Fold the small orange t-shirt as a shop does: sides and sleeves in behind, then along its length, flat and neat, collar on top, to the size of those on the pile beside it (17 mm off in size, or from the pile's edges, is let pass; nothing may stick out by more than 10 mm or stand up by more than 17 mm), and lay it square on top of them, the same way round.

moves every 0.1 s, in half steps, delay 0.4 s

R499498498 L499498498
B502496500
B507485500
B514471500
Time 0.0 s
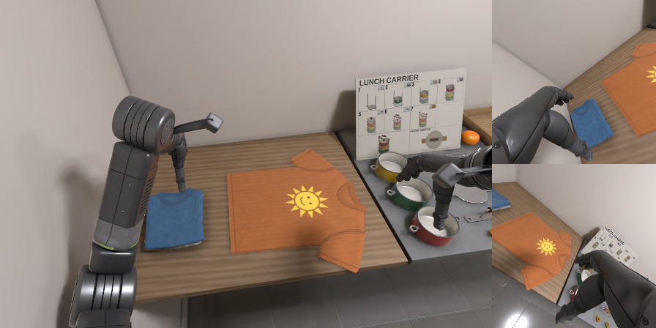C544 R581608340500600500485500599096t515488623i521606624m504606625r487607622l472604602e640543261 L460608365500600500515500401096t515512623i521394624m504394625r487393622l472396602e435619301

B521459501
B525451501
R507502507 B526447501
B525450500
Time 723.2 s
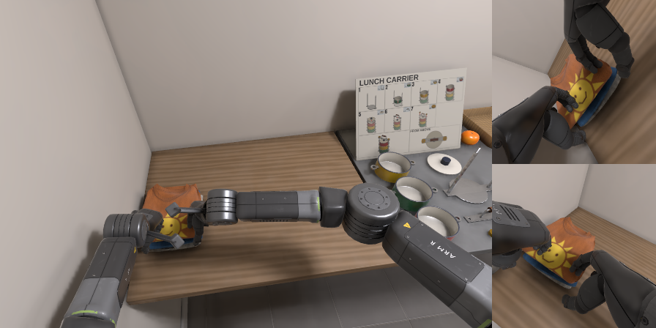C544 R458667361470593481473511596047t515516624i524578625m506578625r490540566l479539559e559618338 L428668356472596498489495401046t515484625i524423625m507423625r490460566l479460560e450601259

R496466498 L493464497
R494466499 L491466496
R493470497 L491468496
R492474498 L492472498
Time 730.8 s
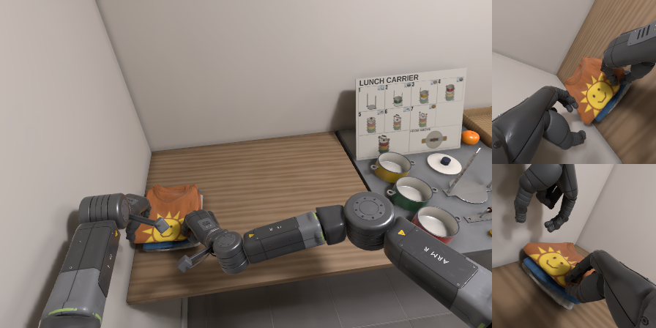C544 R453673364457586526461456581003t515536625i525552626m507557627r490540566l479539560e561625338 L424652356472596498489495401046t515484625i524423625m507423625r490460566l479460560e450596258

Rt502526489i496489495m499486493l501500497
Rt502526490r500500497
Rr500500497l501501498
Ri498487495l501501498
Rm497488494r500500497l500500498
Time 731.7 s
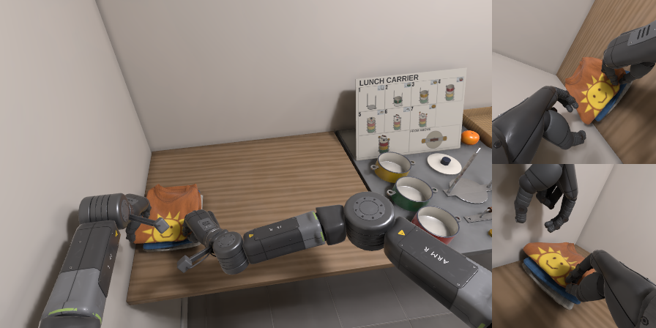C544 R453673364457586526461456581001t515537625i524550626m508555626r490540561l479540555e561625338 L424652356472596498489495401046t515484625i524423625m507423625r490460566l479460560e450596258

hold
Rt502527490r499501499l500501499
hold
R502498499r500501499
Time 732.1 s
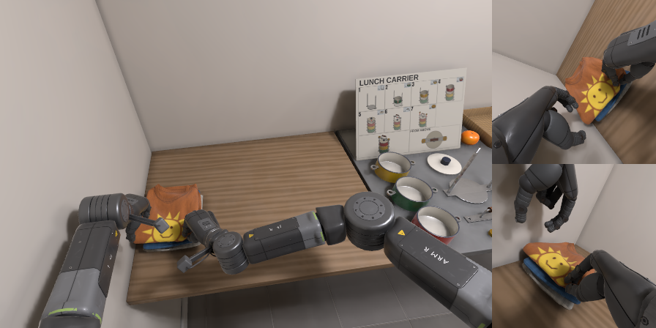C544 R453673364457586526461456581000t516536626i526549625m508554626r490541557l479541552e561625338 L424652356472596498489495401046t515484625i524423625m507423625r490460566l479460560e450596258

R502496499r500502499
R503494501
R504494500
R506494501
R506494501
R506494501
R507494500
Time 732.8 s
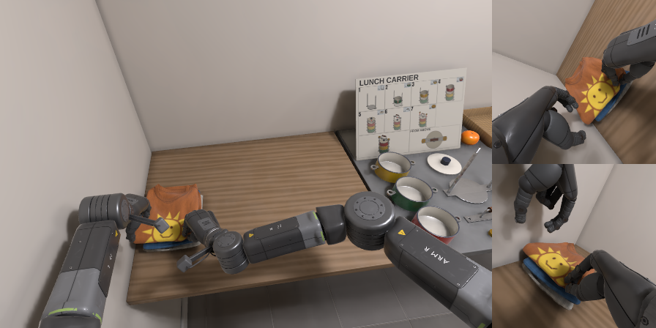C544 R453672364457586526461456581000t516536626i526549625m508554626r490543556l478542551e561625338 L424652356472596498489495401046t515484625i524423625m507423625r490460566l479460560e450596258

R508496502e501492502
R510496501
R508496502
R508498502
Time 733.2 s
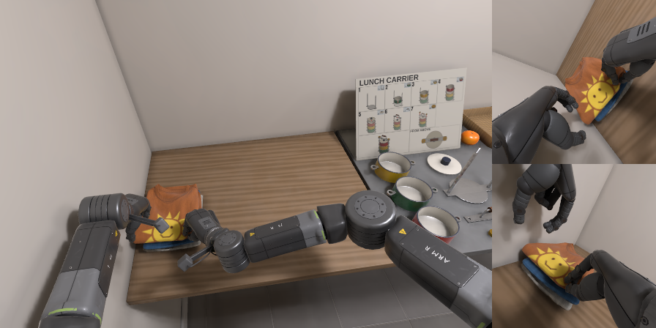C544 R453672364457586526461456581000t515536626i526549625m508554626r490543556l478542551e561625339 L424652356472596498489495401046t515484625i524423625m507423625r490460566l479460560e450596258

R507498500
R507498500
hold
hold
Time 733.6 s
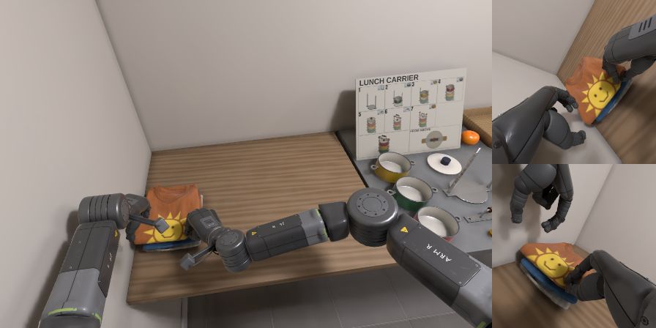C544 R454672365457586526461456581000t515536626i526549625m508554626r490543556l478542551e562623339 L424652356472596498489495401046t515484625i524423625m507423625r490460566l479460560e450596258

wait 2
R504498500
hold
R507498500
hold
R507498500
hold
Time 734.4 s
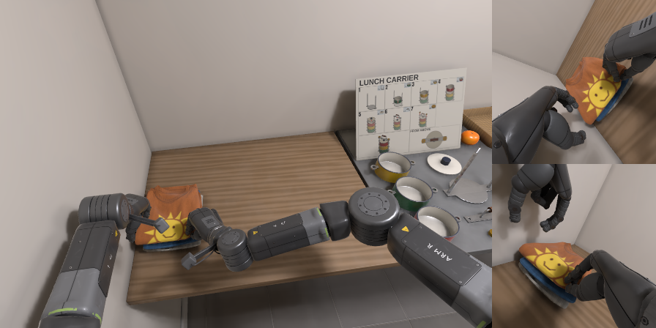C544 R455672365457586526461456581000t515536626i526549625m508554626r490543556l478542551e563623340 L424652356472596498489495401046t515484625i524423625m507423625r490460566l479460560e450596258

R507498500
hold
hold
hold
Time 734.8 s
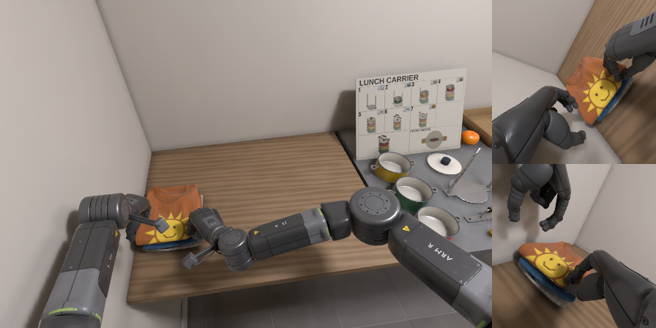C544 R456672365457586526461456581000t515536626i526549625m508554626r490543556l478542551e564623340 L424652356472596498489495401046t515484625i524423625m507423625r490460566l479460560e450596258

Rm497488494
R502498499t501516494i497498499m498496497r500499502l500500501
R502500499t500497498i499513501m499510499r500499504l500499503
Rt500483499i500524501m499520499r500496507l501497506
Rt500479499i499525499m499521499r500498508l501498507
Rt500483500m499514500
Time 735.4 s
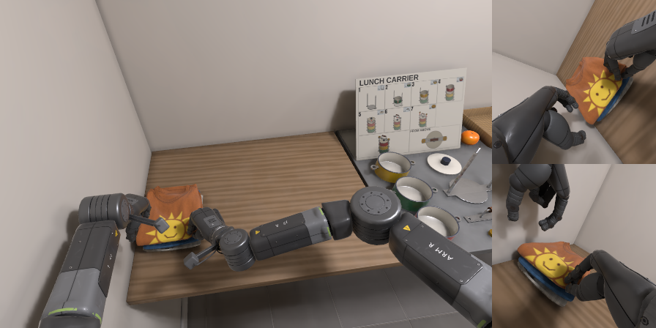C544 R456672365457586526461456581000t515536626i526549625m508554626r490543556l478542551e564623340 L424652356472596498489495401046t515484625i524423625m507423625r490460566l479460560e450596258

Rt500493500i499507499m500505500
Rt500499500l500500501
Rm500499500r500500501
hold
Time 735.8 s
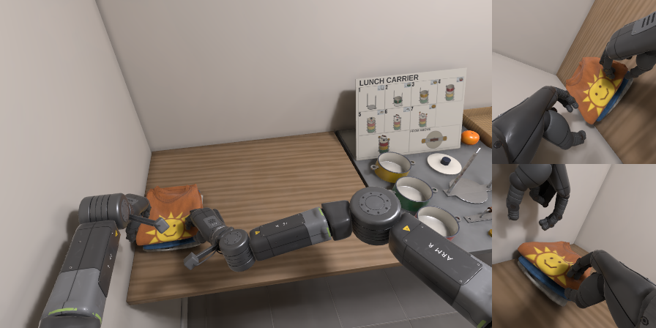C544 R456672365457586526461456581030t515524625i525569626m506571625r490540563l479539557e564624340 L424652356472596498489495401046t515484625i524423625m507423625r490460566l479460560e450596258

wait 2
R503498498
hold
R502498496
hold
R502496496
hold
R503496498
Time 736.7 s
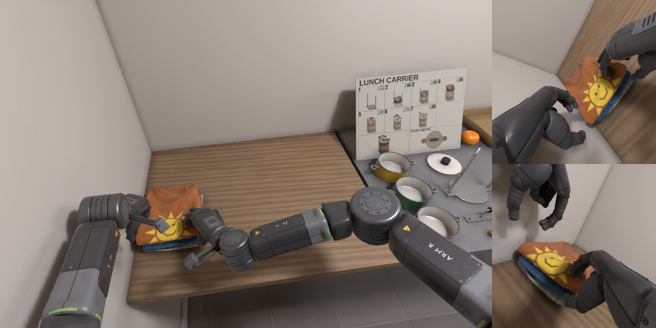C544 R456672365457586526461456581042t515518624i524575625m506575625r490540566l478539559e564624340 L424652356472596498489495401046t515484625i524423625m507423625r490460566l479460560e450596258

R502496496
R504496495
R504494495
R504494495
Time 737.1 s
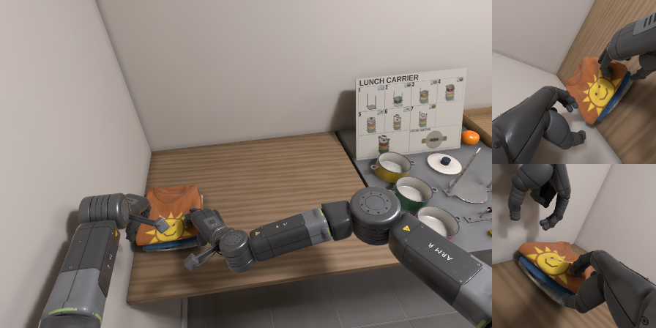C544 R456672365457586526461456581042t515518624i524575625m506575625r490540566l478539559e564624340 L424652356472596498489495401046t515484625i524423625m507423625r490460566l479460560e450596258

R504492495
R504492495
R504488495
R503486493497500499500
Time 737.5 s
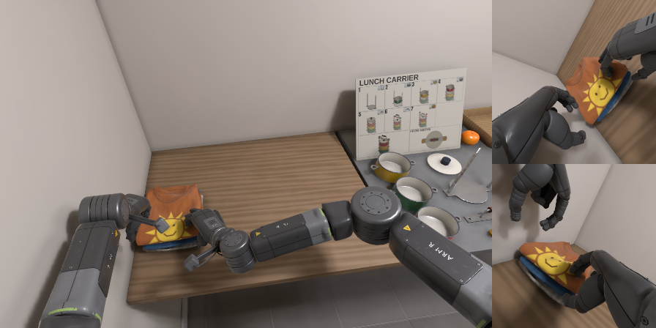C544 R457672364457586526461456581042t515518624i524575625m506575625r490540566l478539559e565624340 L424652356472596498489495401046t515484625i524423625m507423625r490460566l479460560e450596258

R504482491
R504480491494502499500
R503478489494502499500
R503474489494502499500
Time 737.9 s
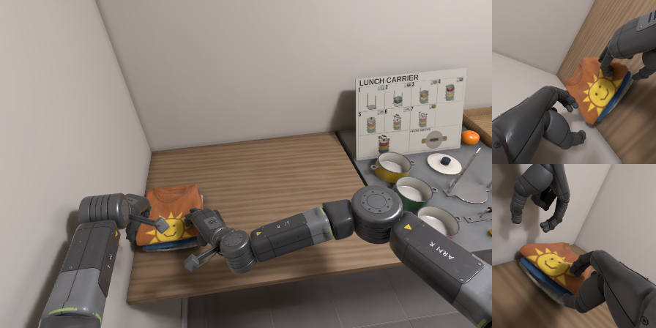C544 R457670363457586526461456581042t515518624i524575625m506575625r490540566l478539559e565623341 L424652356472596498489495401046t515484625i524423625m507423625r490460566l479460560e450596258

R504472488494502499500
R505474490494502499500e496478500
R503482493e497484499
R502490496497500499500
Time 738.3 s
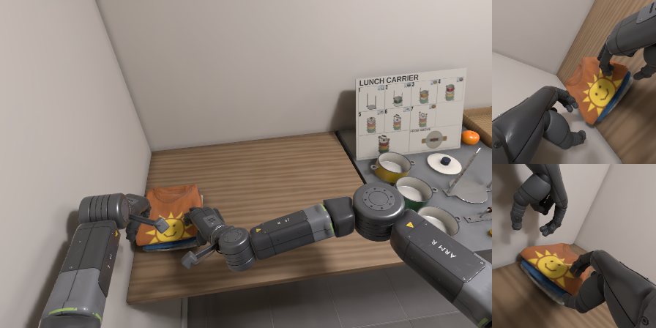C544 R457667362458587524462459583042t515518624i524575625m506575625r490540566l478539559e565621341 L424652356472596498489495401046t515484625i524423625m507423625r490460566l479460560e450596258

hold
hold
hold
R508496502498500501500
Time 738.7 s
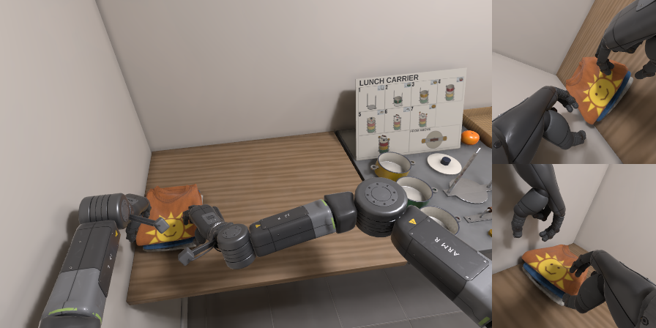C544 R458663360459588522462462584042t515518624i524575625m506575625r490540566l478539559e565618341 L424652356472596498489495401046t515484625i524423625m507423625r490460566l479460560e450596258

R514496503
R520494506496502500500
R523492507494502501500
R526490508491502501500
R526490508489500502500
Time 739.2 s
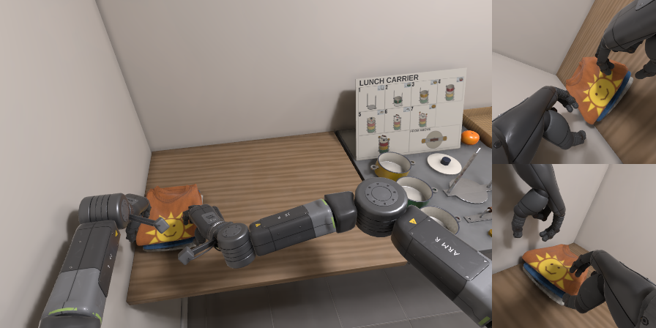C544 R458663360459589521462463585042t515518624i524575625m506575625r490540566l478539559e565617341 L424652356472596498489495401046t515484625i524423625m507423625r490460566l479460560e450596258

R526488508488502500500
R523488507486502500500
R519486507485504498500
R515484505483504499500
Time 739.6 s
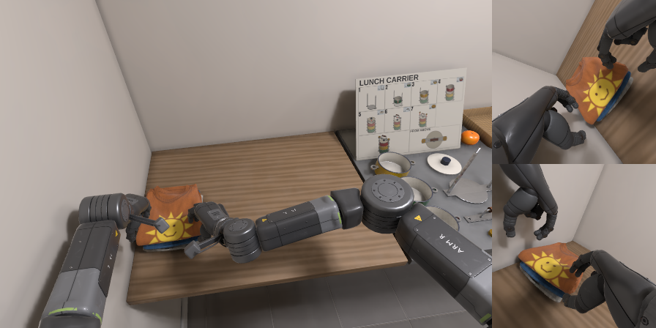C544 R461662361458589518463465586042t515518624i524575625m506575625r490540566l478539559e569617343 L424652356472596498489495401046t515484625i524423625m507423625r490460566l479460560e450596258

R509482504482504497500
R504480502479506497500e494482499
R501478502476508496500
R497476499475510494500
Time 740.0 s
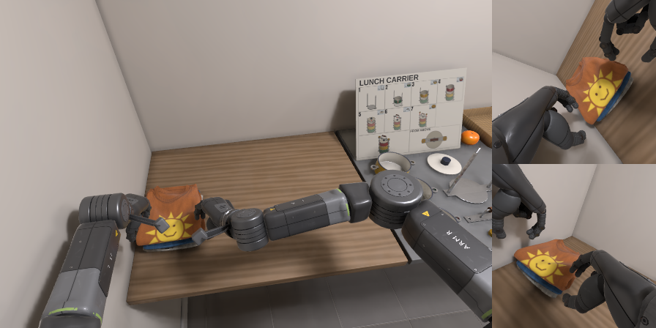C544 R466660363459591510464474590042t515518624i524575625m506575625r490540566l478539559e573616345 L424652356472596498489495401046t515484625i524423625m507423625r490460566l479460560e450596258

R497476499474510492500
R494478499474508492500
R493484497478506495500
R492488498485504498500
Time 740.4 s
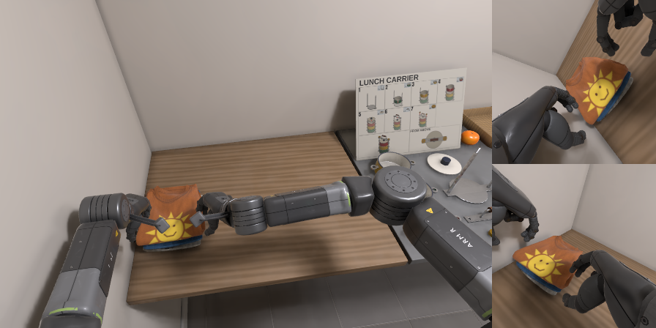C544 R467657363461592499468487594042t515518624i524575625m506575625r490540566l478539559e573613345 L424652356472596498489495401046t515484625i524423625m507423625r490460566l479460560e450596258

R486490500487500498500
R480492498490500499500
R475494497490500499500
R472496494493500500500
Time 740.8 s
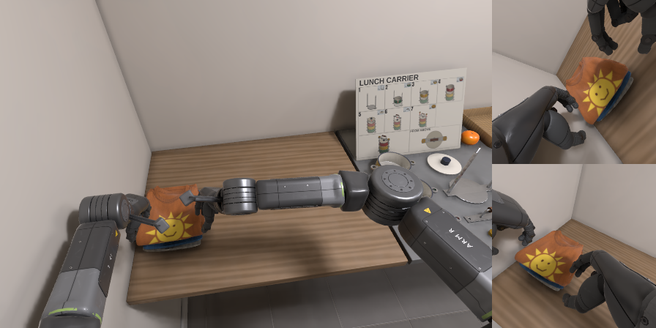C544 R465654363465593486473504596042t515518624i524575625m506575625r490540566l478539559e569611344 L424652356472596498489495401046t515484625i524423625m507423625r490460566l479460560e450596258

R474496495494500499500
R476496496496500500500
R479496497
R482496497
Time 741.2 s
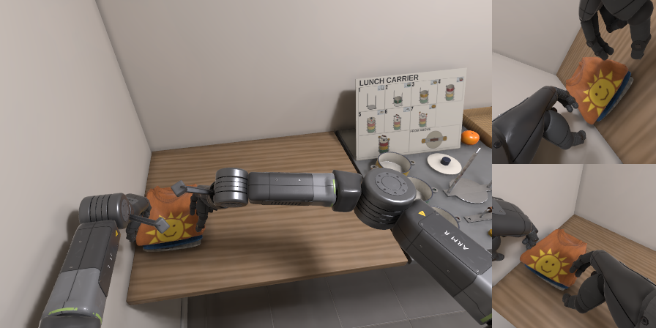C544 R462653362466592479473512596042t515518624i524575625m506575625r490540566l478539559e564611341 L424652356472596498489495401046t515484625i524423625m507423625r490460566l479460560e450596258

hold
hold
hold
hold
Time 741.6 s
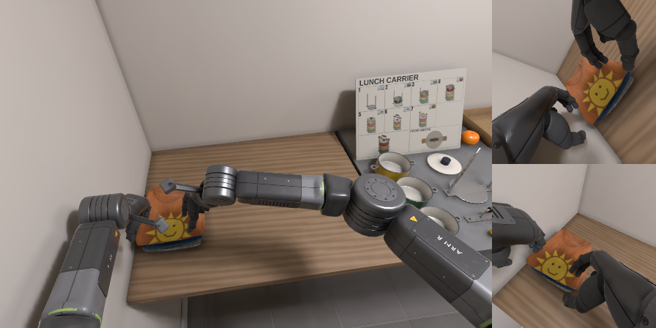C544 R456652361466591476473515595042t515518624i524575625m506575625r490540566l478539559e559611338 L424652356472596498489495401046t515484625i524423625m507423625r490460566l479460560e450596258

B503499500
B511495500
L503498501 B522489500
B533483500
B543478500
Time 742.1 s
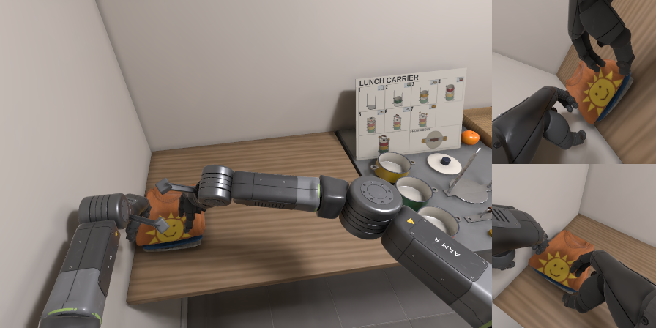C544 R455652361466591476473515595042t515518624i524575625m506575625r490540566l478539559e557611337 L424652356472596498489495401046t515484625i524423625m507423625r490460566l479460560e450596258

B549475500
B553474500
B553474500
R500494493500500500500 B550475501
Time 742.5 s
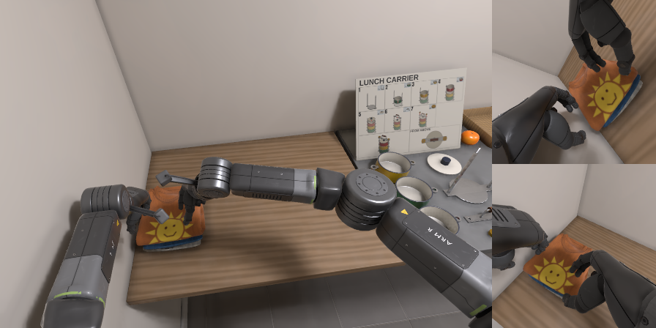C544 R454652369466591476473515595042t515518624i524575625m506575625r490540566l478539559e556611345 L423652364472596498489495401046t515484625i524423625m507423625r490460566l479460560e449596267

B543478501
B536482500
B526487500
R504496495 B514493500
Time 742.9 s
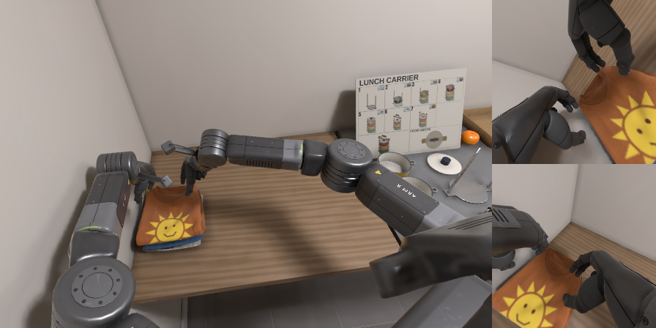C544 R450652394466591476473515595042t515518624i524575625m506575625r490540566l478539559e552611369 L419652389472596498489495401046t515484625i524423625m507423625r490460566l479460560e446596291

hold
hold
hold
hold
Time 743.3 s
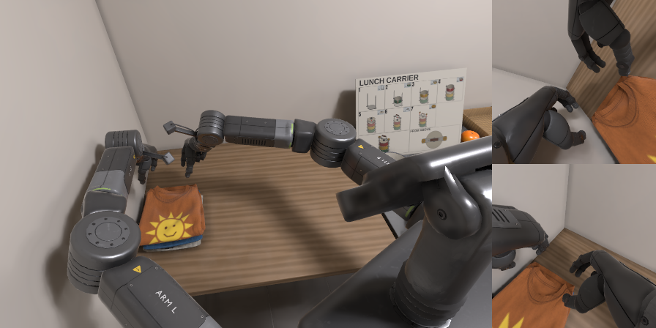C544 R448653412466591475473516595042t515518624i524575625m506575625r490540566l478539559e550611386 L417652406472596497489494401046t515484625i524423625m507423625r490460566l479460560e443595307

hold
hold
hold
hold
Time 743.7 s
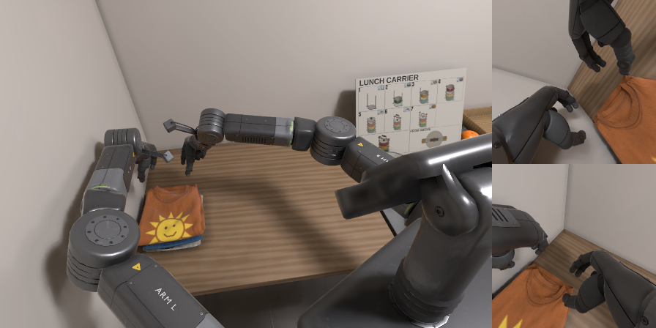C544 R448652412466591476473515595042t515518624i524575625m506575625r490540566l478539559e550611388 L417651406472596498489495401046t515484625i524423625m507423625r490460566l479460560e443595308

hold
hold
hold
R502500499 L504500500498500501500
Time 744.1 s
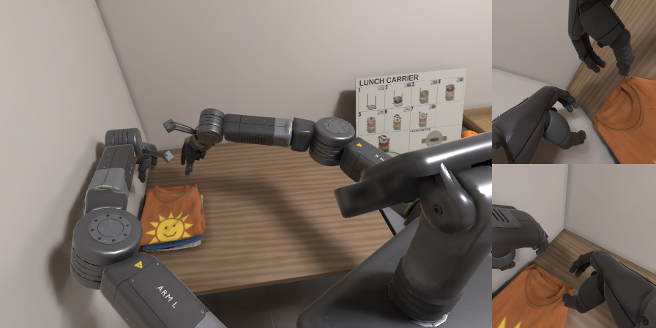C544 R448653412466591475473516595042t515518624i524575625m506575625r490540566l478539559e550611388 L417652407472596498489495401046t515484625i524423625m507423625r490460566l479460560e443596309

R502504499498500501500 L503502498
R502508499497500499500 L503504498496500500500
R502510499496500500500 L503508498494500501500
R501512497496500500500 L504510500494500501500
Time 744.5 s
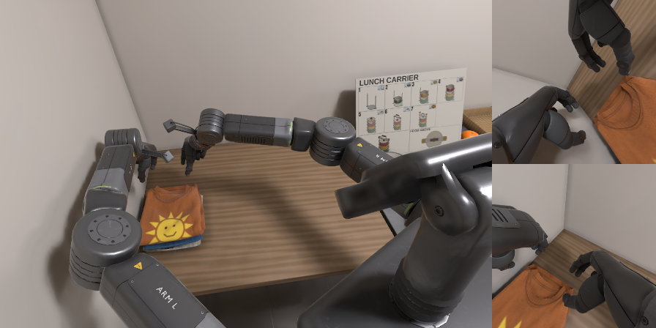C544 R448652412466591476473516595042t515518624i524575625m506575625r490540566l478539559e550611388 L417652407472596498489495401046t515484625i524423625m507423625r490460566l479460560e443596309

R502514499496500500500 L504512500494500501500
R503516498496500500500 L502514499492500503500
R502518496496500500500 L503516498492500503500
R501520497494500499500 L503518498492500503500
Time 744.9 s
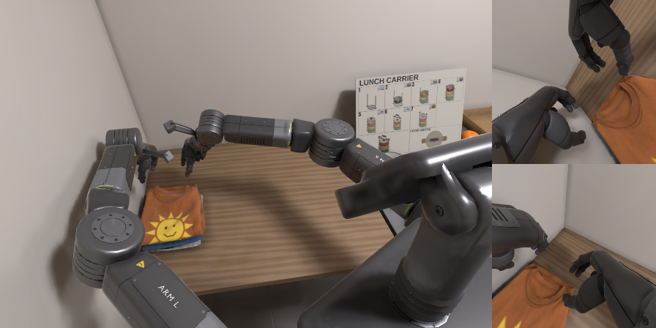C544 R448654412467591474473517595042t515518624i524575625m506575625r490540566l478539559e549612387 L417653407472596495489492401046t515484625i524423625m507423625r490460566l479460560e444596310

R501520497 L503518498494500501500
R501522497496500500500 L502522496494500501500
R502524496 L501522494494500501500
R502524496497500499500 L502522496
